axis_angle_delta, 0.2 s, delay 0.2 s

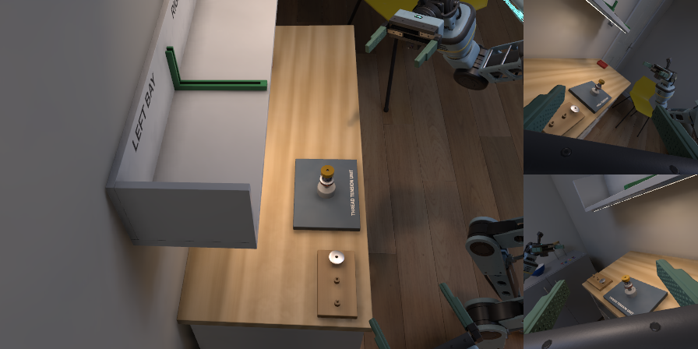R 466 -157 259, 43 90 -7, 89 -44 -13, 110. L 391 426 238, 51 -86 -7, -79 -50 35, 110. Base. Camera 493 798 1020, 19 -59 -78, -97 -23 -6

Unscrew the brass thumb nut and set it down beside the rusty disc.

right position: 0.0 0.1 0.0
left position: 0.1 0.0 -0.1; rotation: -0.44 0.50 -0.75 0.1
base: 6.8 -1.4 10.7
